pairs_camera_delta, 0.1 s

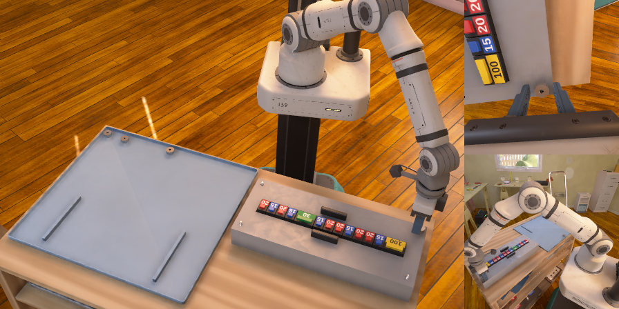R 476 175 1431, 2 73 68, 44 -62 65, 38. Base. Camera 2003, -2 -73 -68

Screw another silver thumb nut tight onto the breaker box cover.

position x=-36 y=-24 z=+5 rotation rx=+0.0 ry=-2.6 rz=-2.4 | base forward=+0 left=+0 turn_left=+0.0
